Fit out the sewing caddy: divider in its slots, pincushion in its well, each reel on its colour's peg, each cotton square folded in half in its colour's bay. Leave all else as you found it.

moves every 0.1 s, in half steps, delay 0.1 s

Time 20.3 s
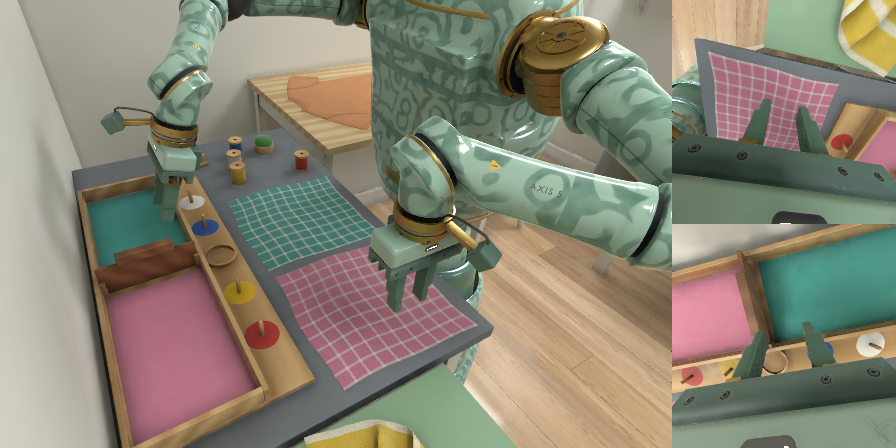C538 R431609401474595485449499586046e448536480 L529609346502600501412502452033e595554318

R524514608506500492500
R526512607506500492504
R526512607506502492500
R524512608506502492503
R523512606506500492500
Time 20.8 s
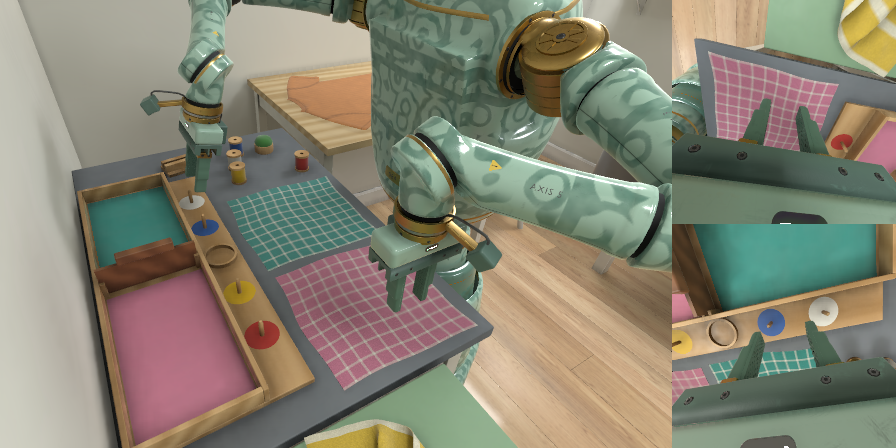C538 R438612429480597489450499586056e445535505 L529609346502600501412502452033e595554318

R526512607506500492503
R526514607506500492500
R524514608506500492504
R524512610506500492500
R526512609505500490503
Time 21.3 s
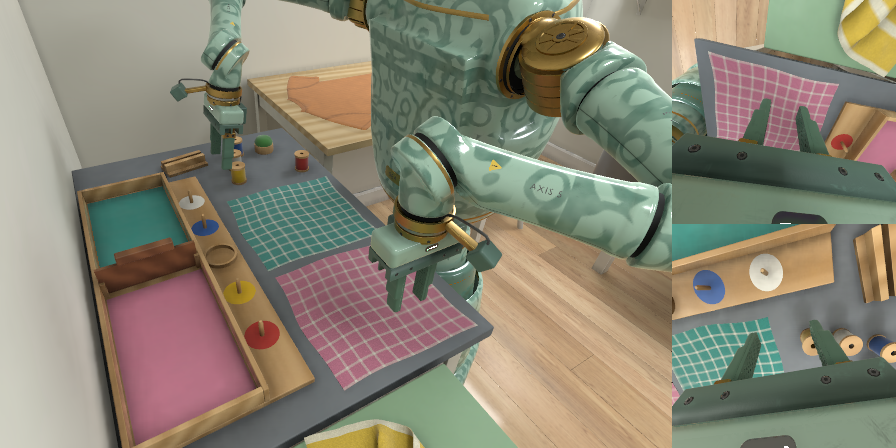C538 R445615457487599493449500586063e451536531 L529609346502600501412502452033e595554318

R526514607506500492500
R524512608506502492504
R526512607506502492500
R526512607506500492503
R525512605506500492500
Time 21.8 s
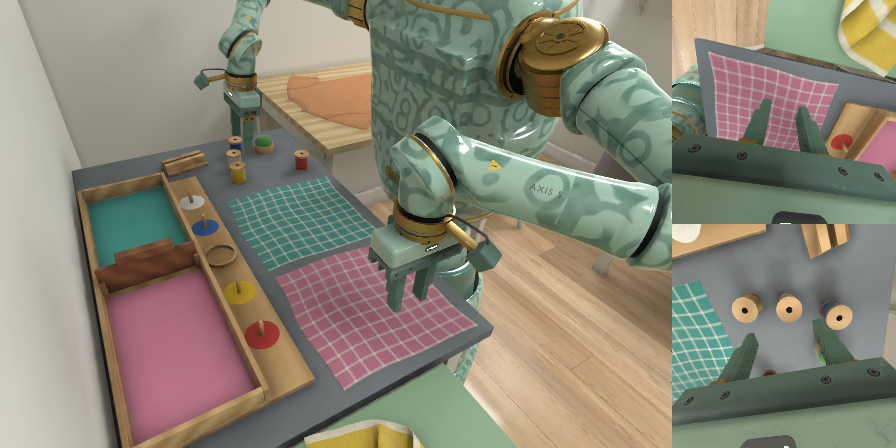C538 R451618482493600496450500587070e464539551 L529609346502600501412502452033e595554318

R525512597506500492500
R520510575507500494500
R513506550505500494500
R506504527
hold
